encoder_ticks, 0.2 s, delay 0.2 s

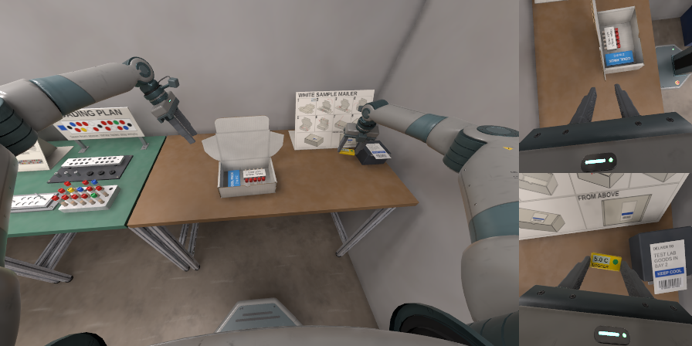R joints 83 46 -97 57 85 -64 30, 787 -507 66, 24 -7 -97, -27 -96 0, 73. L joints 97 37 -99 68 116 -77 -59, 742 228 222, -1 -38 -93, -100 -5 3, 44. Torso joints 802. Base. Head -4 47. Camera 137 -6 646, 67 -5 -74, -7 -100 0
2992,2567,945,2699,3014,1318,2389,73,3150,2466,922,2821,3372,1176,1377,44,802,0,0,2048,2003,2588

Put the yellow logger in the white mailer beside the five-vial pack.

2999,2566,948,2701,3015,1306,2391,65,3149,2466,922,2821,3372,1176,1377,44,802,0,0,2048,2003,2588
